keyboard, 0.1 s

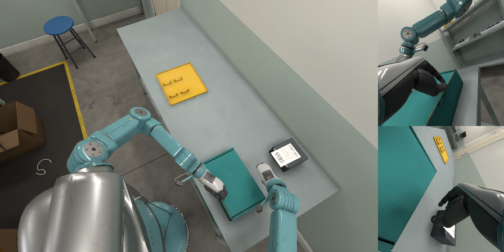R 301 829 203, 35 92 19, -32 -7 95, 18, tips 15 23 124, 15 70 125, 6 43 74. L 99 846 111, 30 86 -41, -82 45 35, 0, tips 16 -42 122, 16 -57 124, 6 -44 73. Base. Camera 939, -3 88 47, 100 3 0

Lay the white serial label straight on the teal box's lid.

-
